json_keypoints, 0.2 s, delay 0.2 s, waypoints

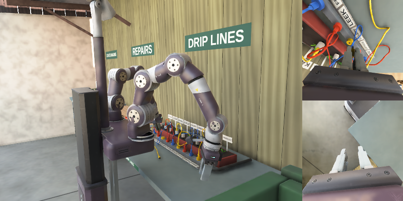R 205 -449 181, -12 19 -97, 52 85 10, 32. L 458 350 128, 36 23 -91, -70 70 -10, 11. Base. Camera -368 -1096 636, 46 87 -17, 88 -48 -4
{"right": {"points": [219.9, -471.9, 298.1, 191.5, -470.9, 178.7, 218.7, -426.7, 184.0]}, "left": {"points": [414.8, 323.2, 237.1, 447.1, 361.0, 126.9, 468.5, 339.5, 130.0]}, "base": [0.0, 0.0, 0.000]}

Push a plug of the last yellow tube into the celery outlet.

{"right": {"points": [219.9, -470.9, 298.3, 191.6, -470.7, 178.8, 218.7, -426.5, 183.8]}, "left": {"points": [438.4, 326.1, 194.1, 491.3, 378.4, 99.4, 503.9, 362.8, 99.8]}, "base": [0.1, 0.1, 0.000]}
